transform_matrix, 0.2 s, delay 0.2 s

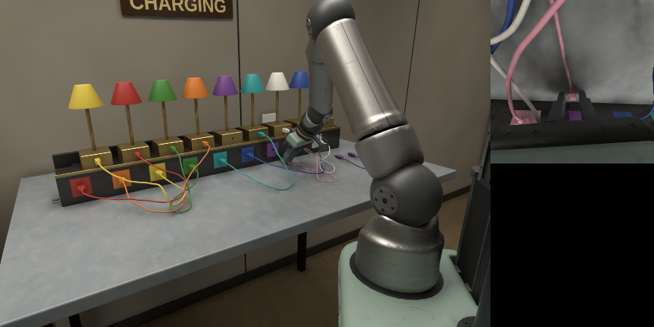R 316 -514 20, 49 -28 -83, 50 86 0, 24. Base. Camera 178 584 377, 24 -92 -32, -97 -25 -3
matrix: -0.714 0.505 0.486 0.316 0.419 0.863 -0.281 -0.514 -0.561 0.003 -0.828 0.020; gripper: 0.024
base: 0.000 0.000 0.000

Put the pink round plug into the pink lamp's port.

gripper: 0.000
